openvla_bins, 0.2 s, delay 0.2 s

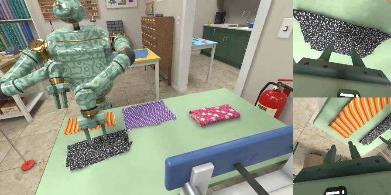R -464 49 791, 16 99 6, 93 -13 -34, 40. L -220 186 650, 13 94 32, 92 -23 30, 55. Base. Camera 1338, -5 -86 -51

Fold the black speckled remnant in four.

128 128 128 128 128 128 93 130 138 133 128 128 128 128 128 128 128
